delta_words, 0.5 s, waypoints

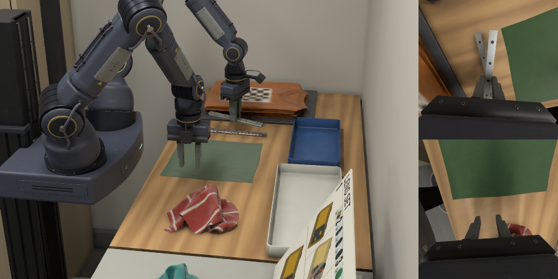R -65 821 1660, 0 100 0, 98 0 -19, 34. L 74 831 2014, 0 100 0, -54 0 -84, 15. Base. Camera 893, -1 41 91, 100 1 0

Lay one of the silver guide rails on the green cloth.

R right 1 away 1 cw 1 open 1 L right 30 near 120 cw 40 close 15 B501501500
